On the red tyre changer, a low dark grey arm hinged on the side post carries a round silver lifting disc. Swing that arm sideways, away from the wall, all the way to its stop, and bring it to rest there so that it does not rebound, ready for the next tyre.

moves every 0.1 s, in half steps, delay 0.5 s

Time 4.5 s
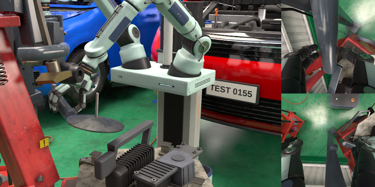C517 R393560628500600500580500439152t500408677i515590678m485590678e429475708 L422614571452582470563556554059t500542677i515460678m485460678e516494610

Lt500495500i500506500m500506500
Lt500495500i500506500m500506500
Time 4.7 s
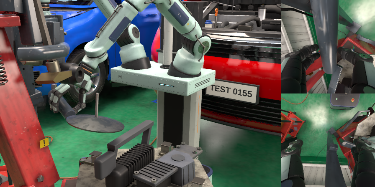C517 R393560628500600500580500439152t500408677i515590678m485590678e429475708 L422614571452582470563556554054t500539677i515463678m485463678e516494610

Lt500499500i500506500m500506500
Lt500501500i500506500m500506500
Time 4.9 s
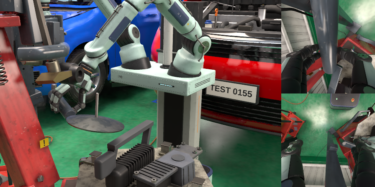C517 R393560628500600500580500439152t500408677i515590678m485590678e429475708 L422614571452582470563556554047t500536677i515467678m485467678e516494610

Li500506500m500501500
Lt500499499i500501499m500502499
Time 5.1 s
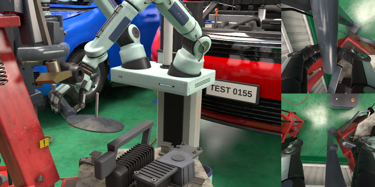C517 R393560628500600500580500439152t500408677i515590678m485590678e429475708 L422614571452582470563556554039t500533677i515471678m485471678e516494610

Lt500490497i500506497m500508497
Lt500482495i500511496m500514496
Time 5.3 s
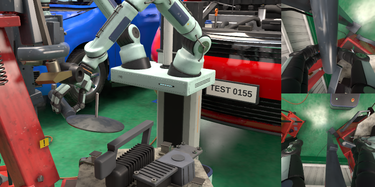C517 R393560628500600500580500439152t500408677i515590678m485590678e429475708 L422614571452582470563556554036t500533677i515475679m485474679e516494610

Lt500478493i500516495m500518494
Li500516495m500518494
L503496501500498500500m500519494
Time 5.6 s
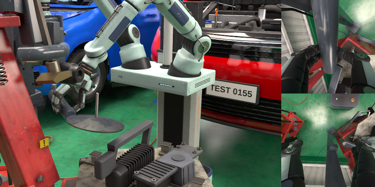C517 R393560628500600500580500439152t500408677i515590678m485590678e429475708 L422614571452582470563556554036t500533677i515476679m485474679e516494610

L505496502
L509496505500494500500
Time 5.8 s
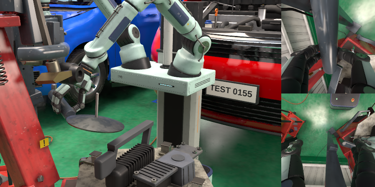C517 R393560628500600500580500439152t500408677i515590678m485590678e429475708 L422614571452582470563556554032t500530676i515477678m485474678e516494610

L512494508501492502500
L518494510502488499500
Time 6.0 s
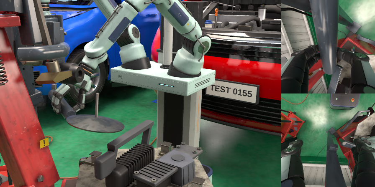C517 R393560628500600500580500439152t500408677i515590678m485590678e429475708 L421614571452582470563556554030t500529676i515478678m485475678e516495611

L522494514502484499500
L525494517502482499500
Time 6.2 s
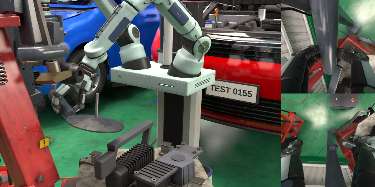C517 R392560628500600500580500439152t500408677i515590678m485590678e429475708 L421614571452582469563556554030t500529676i515479678m485475678e515494611

L526494519501480502500
L527494521501478502500
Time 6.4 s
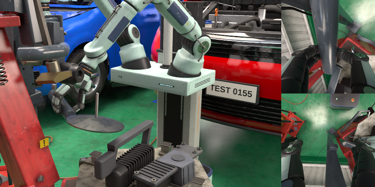C517 R392560628500600500580500439152t500408677i515590678m485590678e429475708 L422614571453582468561557555030t500528676i515478678m485474679e514494613

L528494522502476499500
L530494526502472499500
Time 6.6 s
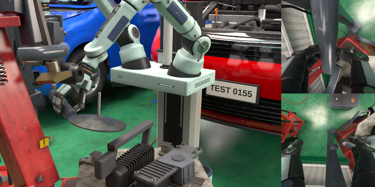C517 R392560628500600500580500439152t500408677i515590678m485590678e429475708 L424614572455582465558556559030t500528676i515478678m485474679e513493615

L531494530500472500500
L532494531500472500500i500515494m500521493
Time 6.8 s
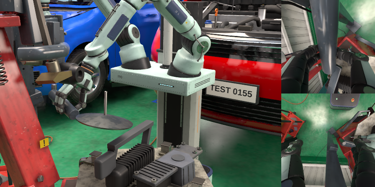C517 R392560628500600500580500439152t500408677i515590678m485590678e429475708 L426614574457582462554557562030t500528676i515478678m485474679e513491618

L530494532503470501500
L528494533503470501500
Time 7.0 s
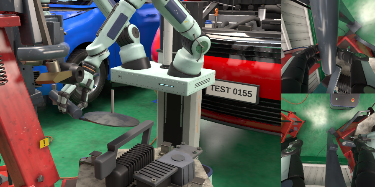C517 R392560628500600500580500439152t500408677i515590678m485590678e429475708 L427614575460582460550557566030t500528676i515478678m485474679e512490620

L527494534502470499500
L524494533500472500500
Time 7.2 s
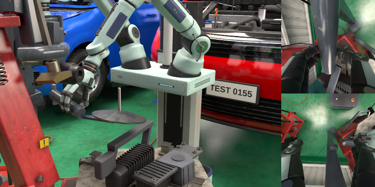C517 R392560628500600500580500439152t500408677i515590678m485590678e429475708 L430614577464582456544557570030t500528676i515478678m485474679e511489623

L522494534500474500500
L520494533501474502500
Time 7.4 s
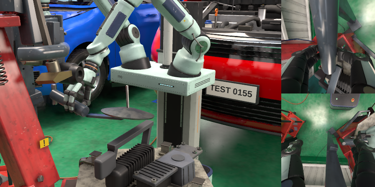C517 R392560628500600500580500439152t500408677i515590678m485590678e429475708 L432614580468582453537557574030t500528676i515478678m485474679e510488626

L519494531503476501500
L516494530502478499500
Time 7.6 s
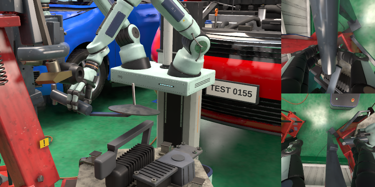C517 R392560628500600500580500439152t500408677i515590678m485590678e429475708 L435614583474582449527556578030t500528676i515478678m485474679e509488629

L515494528500480500500
L514494525500482500500
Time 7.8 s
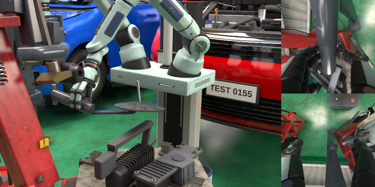C517 R392560628500600500580500439152t500408677i515590678m485590678e429475708 L436614585477582448522557579030t500528676i515478678m485474679e507488631

L514494525500484500500
L511494524503486501500
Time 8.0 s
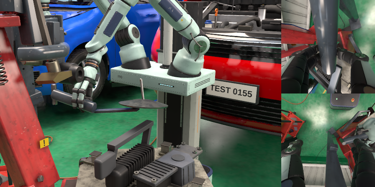C517 R392560628500600500580500439152t500408677i515590678m485590678e429475708 L438614588481582446515557581030t500528676i515478678m485474679e506488633

L510494522501486502500
L509494520500488500500
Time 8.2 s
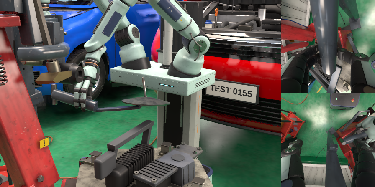C517 R392560628500600500580500439152t500408677i515590678m485590678e429475708 L439614590485582445510557582030t500528676i515478678m485474679e505488635

L510494517500490500500
L510494517501490502500
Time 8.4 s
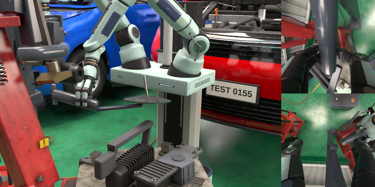C517 R392560628500600500580500439152t500408677i515590678m485590678e429475708 L439614592488582444506557582030t500528676i515478678m485474679e504488637

L510494517501490502500
L508494518502490499500t500481493m500519493
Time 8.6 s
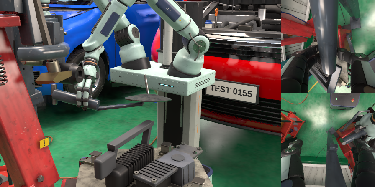C517 R392560628500600500580500439152t500408677i515590678m485590678e429475708 L440614594491582444501557582030t500528676i515478678m485474679e503489638

L509494520502492499500
L509494520
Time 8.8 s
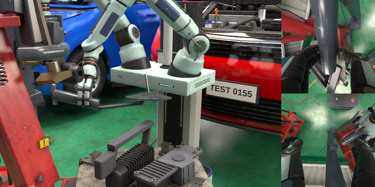C517 R392560628500600500580500439152t500408677i515590678m485590678e429475708 L440614595493582443499557582030t500528676i515478678m485474679e502489639

L509494520501496502500
hold
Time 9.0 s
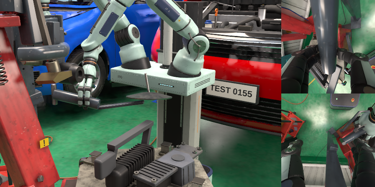C517 R392561628500600500580500439152t500408677i515590678m485590678e429475708 L440614595494582443496557582030t500528676i515478678m485474679e502489639

hold
L509492516t500488496i500512496m500515496
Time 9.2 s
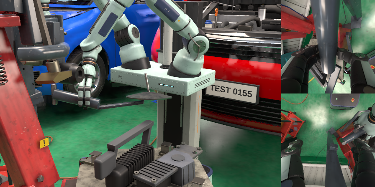C517 R392561628500600500580500439152t500408677i515590678m485590678e429475708 L440614595496582443495556582030t500527676i515478678m485472679e501490639

Lt500497499i500504499m500505499
L508492514500500500500t500501500i500499500m500499500
hold
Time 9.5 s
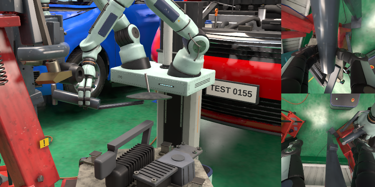C517 R392561628500600500580500439152t500408677i515590678m485590678e429475708 L440615596496582443495557582030t500526675i515477678m485471679e501490639

L504494509501502502500t500501500m500501499
L503494505i500503498m500502499
L502492508t500503500i500502498m500500499
L501488513t500508500i500496498m500497499
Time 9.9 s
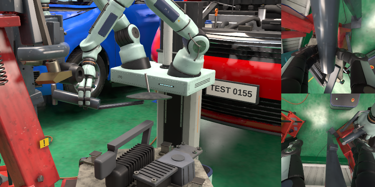C517 R392560628500600500580500439152t500408677i515590678m485590678e429475708 L440615596496582443495556582032t500527676i515475679m485470680e501490640

L504478518t500513500i500491498m500494498
L506468523t500513500i500487498m500491498
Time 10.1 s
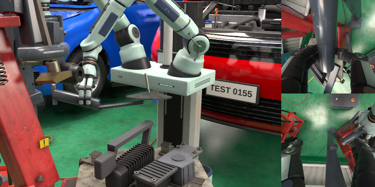C517 R393560628500600500580500439152t500408677i515590678m485590678e430475708 L441614596496582443495557582037t500528676i515471680m485467680e502489640

L513450529t500511500i500485498m500489498
L522436534t500510501i500487500m500490500
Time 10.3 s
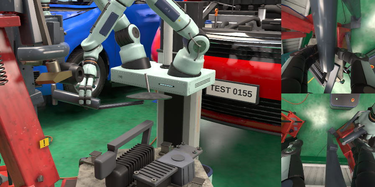C517 R393560628500600500580500439152t500408677i515590678m485590678e429475708 L441614596495582444495556583038t500529676i515471679m485467680e502489639

L534424535t500511500i500491500m500491500e558450511
L539420533t500511500i500492501m500491500
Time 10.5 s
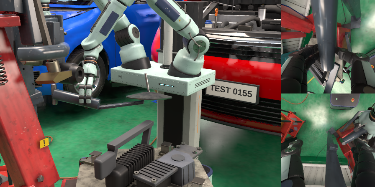C517 R393560628500600500580500439152t500408677i515590678m485590678e429475708 L441612597495582444495556583047t500534676i515467679m485464679e503487640

L537430527t500511500i500491501m500490500
L528446522t500511500i500490500m500489500
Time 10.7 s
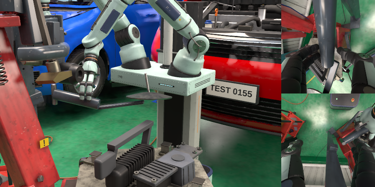C517 R393560628500600500580500439152t500408677i515590678m485590678e429475708 L442609600495582444495556583061t500543676i515459677m485459678e506484642

L518464516t500512500i500489500m500489500
L510478508t500512500i500489500m500489500
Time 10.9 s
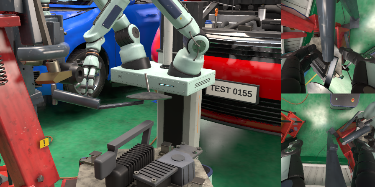C517 R393560629500600500580500439152t500408677i515590678m485590678e429475708 L446599605494582444495556583078t500551677i515450677m485451678e512479643

L505490502t500513500i500489500m500489500
L503496501t500510500i500489500m500488500
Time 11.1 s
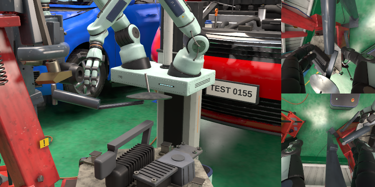C517 R393560628500600500580500439152t500408677i515590678m485590678e429475708 L449593607494582444495556583086t500556676i515447678m485447678e519474644

Li500490500m500490500
L500500500t500505500m500493500
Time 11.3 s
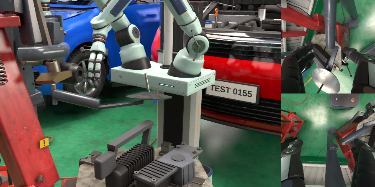C517 R393560628500600500580500439152t500408677i515590678m485590678e429475708 L451588609494582444495556583100t500563677i515440678m485440678e522471645

Lt500503500
hold
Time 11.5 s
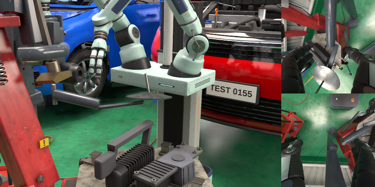C517 R393560628500600500580500439152t500408677i515590678m485590678e429475708 L452586610494582444495556583115t500570677i515433678m485434678e523471645

hold
hold
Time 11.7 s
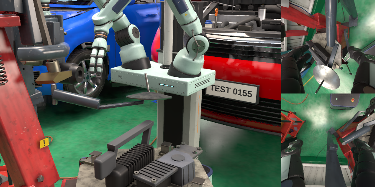C517 R393560628500600500580500439152t500408677i515590678m485590678e429475708 L453586610495582444495556583128t500577677i515426678m485426678e523470645

hold
hold
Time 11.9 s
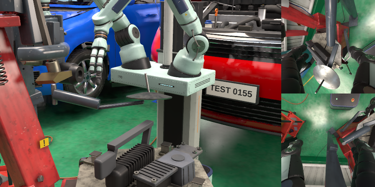C517 R393560628500600500580500439152t500408677i515590678m485590678e429475708 L453586610495582444495556583135t500580677i515422678m485422678e523471645

hold
hold
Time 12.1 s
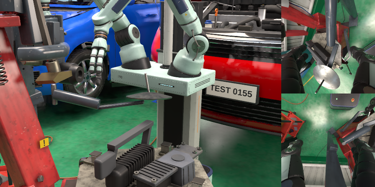C517 R393560628500600500580500439152t500408677i515590678m485590678e429475708 L453586610495582444495556583136t500580677i515422678m485421678e523471645

hold
hold
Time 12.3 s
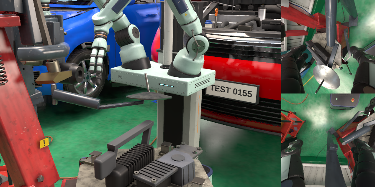C517 R393560628500600500580500439152t500408677i515590678m485590678e429475708 L453586610495582444495556583137t500581677i515422678m485421678e523471645

hold
hold
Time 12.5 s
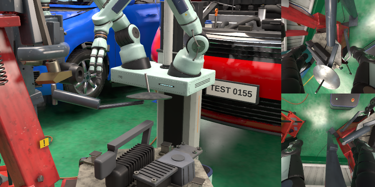C517 R393560628500600500580500439152t500408677i515590678m485590678e429475708 L453586610495582444495556583137t500581677i515422678m485421678e523471645

hold
hold
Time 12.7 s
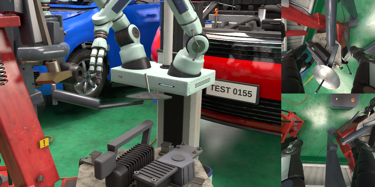C517 R393560628500600500580500439152t500408677i515590678m485590678e429475708 L453586610495582444495556583137t500581677i515422678m485421678e523471645

done
